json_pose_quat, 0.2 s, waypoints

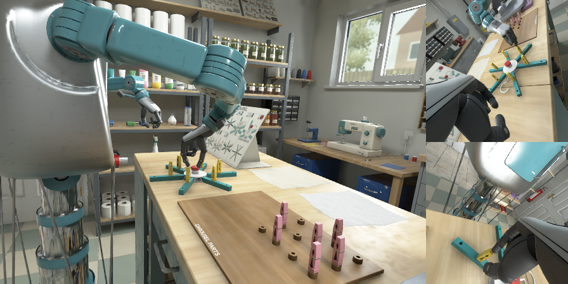R 366 -182 86, 1 -2 -100, -61 79 -2, 12, tips 15 27 124, 15 64 125, 7 43 74. L 376 164 153, 0 0 -100, -50 87 0, 6, tips 17 -31 107, 18 -62 108, 6 -44 74. Base. Camera -95 -855 316, 62 76 -19, 78 -62 5
{"right": {"position": [0.366, -0.182, 0.086], "rotation": [0.004, -0.324, 0.946, -0.010], "gripper": 0.012, "thumb": [0.015, 0.027, 0.124], "index": [0.015, 0.064, 0.125], "middle": [0.007, 0.043, 0.074]}, "left": {"position": [0.376, 0.164, 0.153], "rotation": [0.002, 0.259, -0.966, -0.001], "gripper": 0.006, "thumb": [0.017, -0.031, 0.107], "index": [0.018, -0.062, 0.108], "middle": [0.006, -0.044, 0.074]}, "base": [0.000, 0.000, 0.000]}

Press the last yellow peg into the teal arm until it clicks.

{"right": {"position": [0.366, -0.195, 0.094], "rotation": [0.007, -0.299, 0.954, -0.016], "gripper": 0.015, "index": [0.015, 0.071, 0.127]}, "left": {"position": [0.377, 0.164, 0.153], "gripper": 0.007}}
